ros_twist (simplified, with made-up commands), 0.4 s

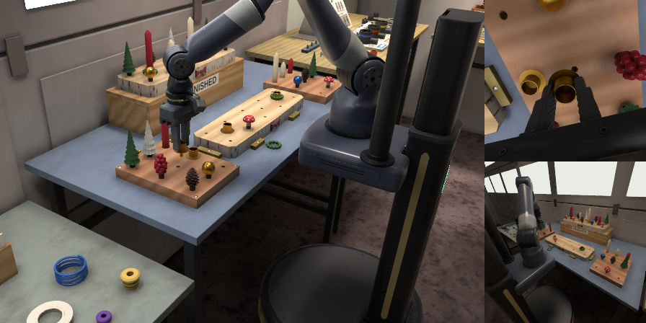R 407 387 95, 0 0 -100, 1 100 0, 26. Base. Camera -281 1282 680, 42 -76 -49, -86 -50 4

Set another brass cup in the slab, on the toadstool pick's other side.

twist: {linear: {x: -0.005, y: -0.223, z: 0.056}, angular: {x: 0.00, y: 0.00, z: 0.00}}
gripper: {position: 0.001}
cmd_vel: {linear: {x: 0.000, y: 0.000}, angular: {z: 0.000}}
